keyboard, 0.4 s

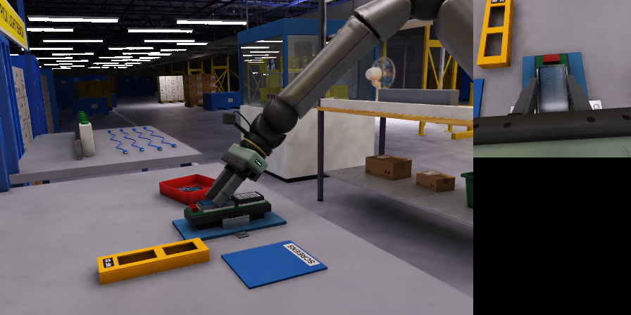R -53 245 779, -65 71 -27, -39 0 92, 39. Camera 1161, -1 20 98, 100 4 0

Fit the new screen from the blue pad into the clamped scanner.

> f2 z37
